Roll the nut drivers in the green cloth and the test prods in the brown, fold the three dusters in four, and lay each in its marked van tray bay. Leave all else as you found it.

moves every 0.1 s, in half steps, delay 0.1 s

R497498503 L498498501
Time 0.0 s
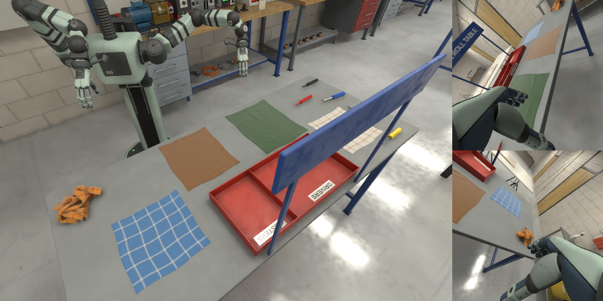C545 R363628457500600500511500401081t513490603i518589604m503590605r489590602e303559512 L519649556499600500490500599081t513510603i518411604m503411605r489410602e458596605

R478504503500492500500t500503501i500497501m500496500r500496500
R449514504500478500500t500507501i500493501m500493500r500493500 L497498503
R430522504500468500500t500510501i500490501m500490500r500490500
R422524504499466498500t500511500i500489500m500489500r500490500
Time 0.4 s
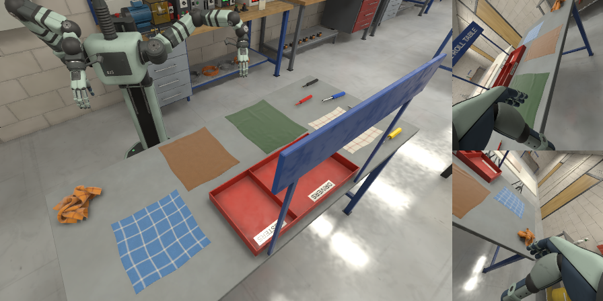C545 R357630457499600500522500402077t513494604i518584606m503585605r490585602e296559512 L519649556499600500490500599081t513510603i518411604m503411605r489410602e458596605

R424524506500466500500t500511500i500490500m500489500r500489500
R428522504500466500500t500503500i500499500m500499500r500494500
R428522506500466500500t500515500i500492500m500495500r500495500
R427524507500466500500t500503500i500498500m500498500r500499500
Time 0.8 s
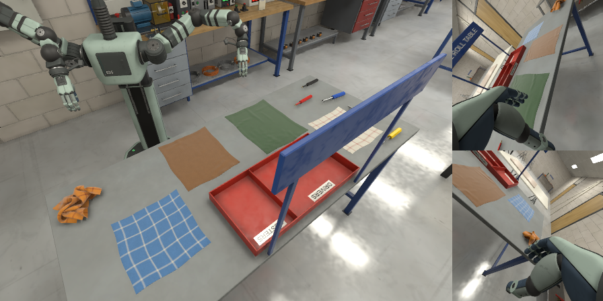C545 R339636458500600500549500413056t513506605i518574606m503576605r490573602e269567512 L519649556499600500490500599081t513510603i518411604m503411605r489410602e458596605

R424524506500466500500i500497500m500495500r500498500
R424524506502466499500t500506500i500496500m500496500e416560515
R428524504502466499500t500498500i500499500m500498500
R428524504501466502500
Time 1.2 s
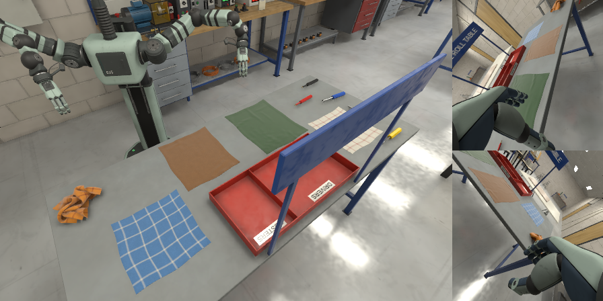C545 R325641459501600500567500426046t513512605i518569606m503570605r490572602e254576515 L518649556499600500490500599081t513510603i518411604m503411605r489410602e458596605

R447516505498474501500i500502500
R476506504
hold
R501498502501500502500
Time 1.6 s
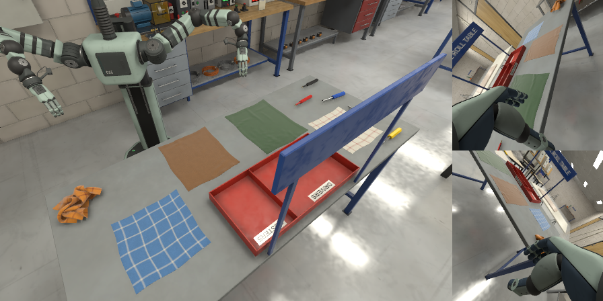C545 R316643459501600499577499437050t512508605i518570606m503570605r490572602e244584519 L518649556499600500490500599081t513510603i518411604m503411605r489410602e458596604

hold
L498498501
hold
R496500501
R494498502
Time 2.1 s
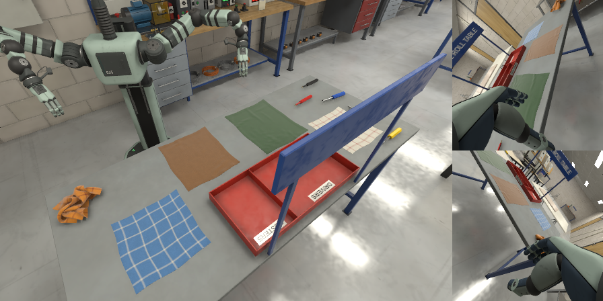C545 R316643459500600500577500437050t512508605i518570606m503570605r490572602e245584518 L518649556499600500490500599081t513510603i518411604m503411605r489410602e458596604

R494498502
hold
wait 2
L497500499
L497506490497498505500
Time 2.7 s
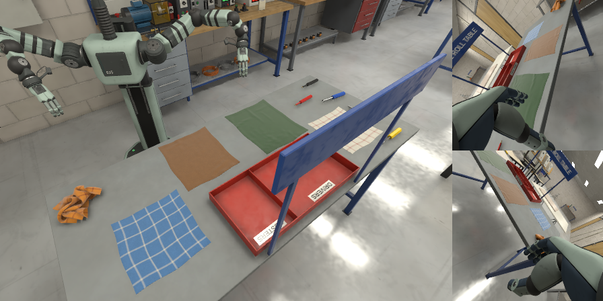C545 R316643459500600500577500437050t512508605i518570606m503570605r490572602e244584519 L519649556499600500490500599081t513510603i518411604m503411605r489410602e458596604

L495512478495494510500
L496518468494492515500
L494524456494490519500
L490528442493488525500
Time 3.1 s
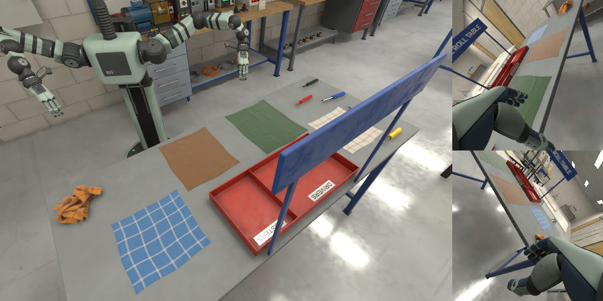C545 R316643459500600500577500437050t512508605i518570606m503570605r490572602e244584519 L517653548488599496484502599081t513510603i518411604m503411605r489410602e462600602

L485530429493486530500
L482532418493484532500
L476532407495484537500
L470528396495484542500
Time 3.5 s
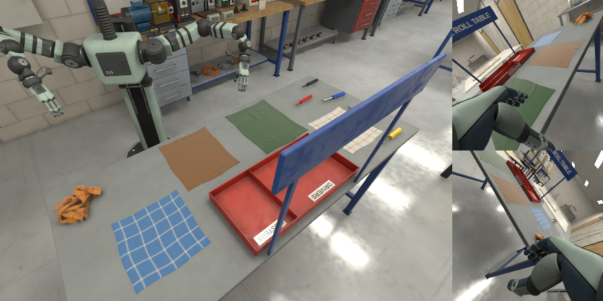C545 R316643459500600500577500437050t512508605i518570606m503570605r490572602e244584519 L514659533468594490474502596081t513510603i518411604m503411605r489410602e468606597

L462524382495484544500
L452516372498484545500
L443508363503484549500
L433500358506486551500
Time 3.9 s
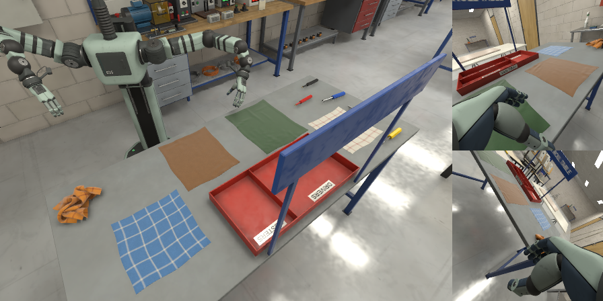C545 R316643459500600500577500437050t512508605i518570606m503570605r490572602e244584519 L505664506440578483463492593081t513510603i518411604m503411605r489410602e476616583

L418494356510488549500
L402488361515494548500
L388488374520502542500
L377494380520510529500
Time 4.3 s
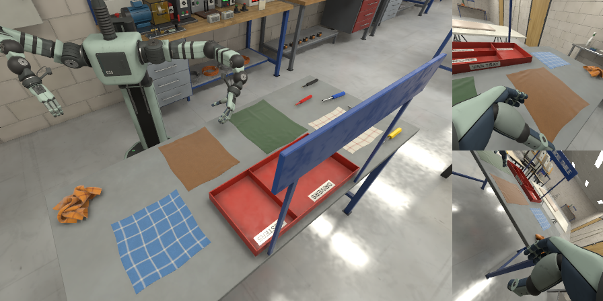C545 R316643459500600500577500437050t512508605i518570606m503570605r490572602e244584519 L482661471414550487467466588081t513510603i518411604m503411605r489410602e480623556

L373502388518518509500e483498388
L372506390508524487500e474490388
L371504393499528471500e464482390
L369508402495528464500e453480395
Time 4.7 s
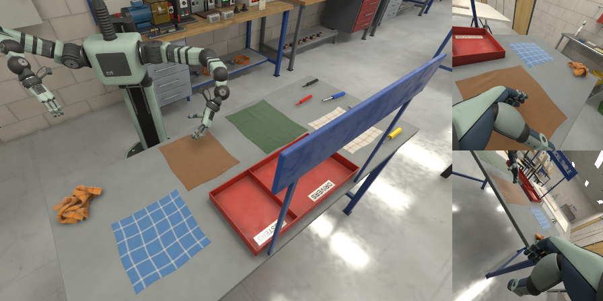C545 R316643459500600500577500437050t512508605i518570606m503570605r490572602e244585519 L458663450415552503478459589081t513510603i518411604m503411605r489410602e477622538

L372498409490528461500e450472403
L371492420487528460500
L376486429485526461500
L384482441483524461500
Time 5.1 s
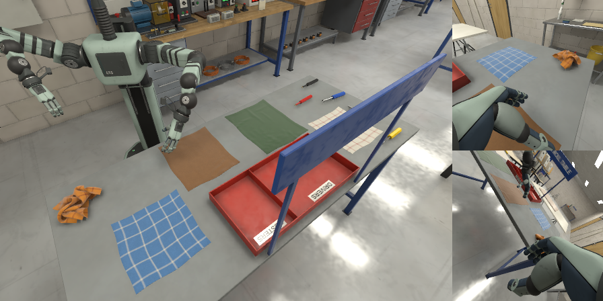C545 R316643459500600500577500437050t512508605i518570606m503570605r490572602e244584519 L431663430436575515488471595081t513510603i518411604m503411605r489410602e465616516

L389478450481522462500
L393476457479522463500e426454446
L404476462480520464500e424454455
L412474470479516467500e426460461
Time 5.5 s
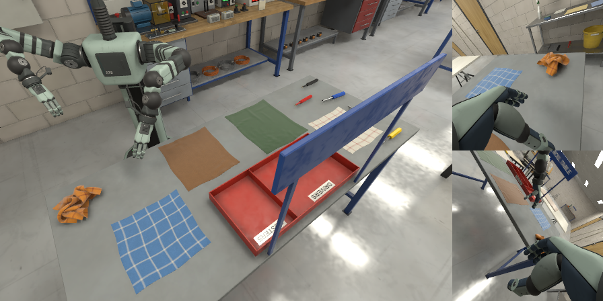C545 R315643459500600500577500437050t512508605i518570606m503570605r490572602e244584519 L406659417466593511500488599081t513510603i518411604m503411605r489410602e446605500

L421476475479514469500e434468473
L429478481481514473500e438470478
L439480486482512476500
L448480489485512480500
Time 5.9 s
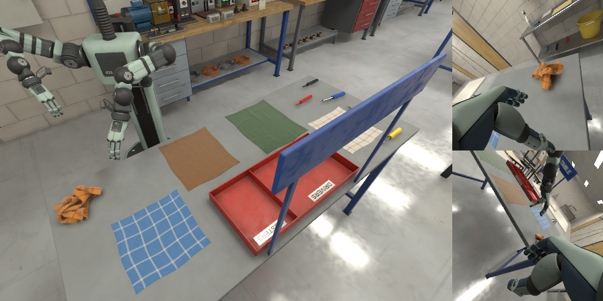C545 R315643459500600500577500437050t512508605i518570606m503570605r490572602e244584519 L392655412485599501508500600081t513510603i518411604m503411605r489410602e436599496

L458484493488510483500
L467486496489506487500
L479490499491504490500
L487494500
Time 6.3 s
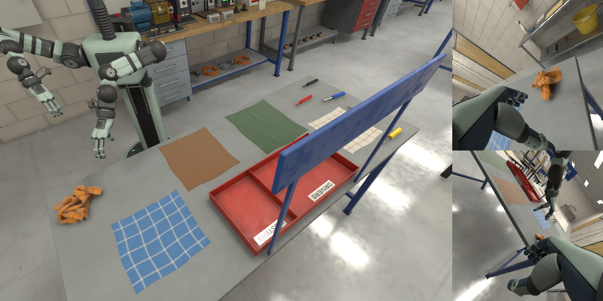C545 R315643459500600500577500437050t512508605i518570606m503570605r490572602e244584519 L384652410497600493515507599081t513510603i518411604m503411605r489410602e427595494

L494496502497502499500
hold
hold
hold
hold
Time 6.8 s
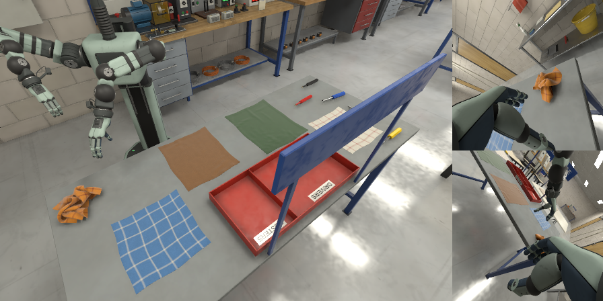C545 R315643459500600500577500437050t512508605i518570606m503570605r490572602e244584519 L383651410499600491516509598081t513510603i518411604m503411605r489410602e426595494

hold
L504498505
hold
hold
L501498504
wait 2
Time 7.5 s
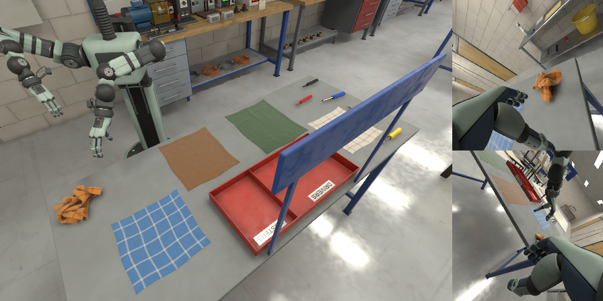C545 R315643459500600500577500437050t512508605i518570606m503570605r490572602e244584519 L383651410499600491516509598081t513510603i518411604m503411605r489410602e426595494

B501502502
B502507505
B503514510
B505521514
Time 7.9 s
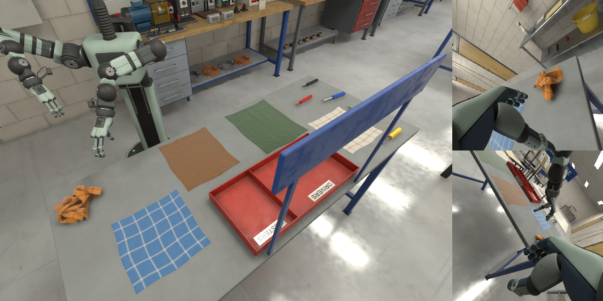C545 R319643458500600500578499438050t512508605i518570606m503570605r490572602e248584517 L388651410499600491515509599081t513510603i518411604m503411605r489410602e431595495

B507527519
B509533524
B510539528
B511545532
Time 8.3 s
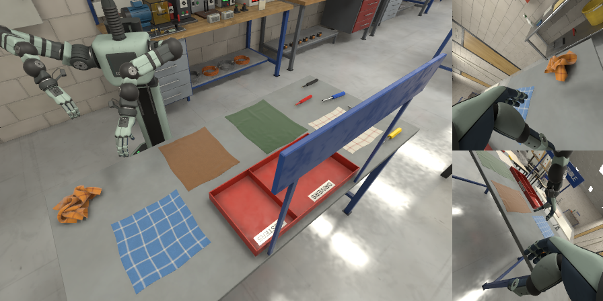C545 R342643454500600500583500444050t512508605i518570606m503570605r490572602e267584508 L414651411500600491508509599081t513510603i518411604m503411605r489410602e450595499

B511549535
B512553538
B514558542
B515562545
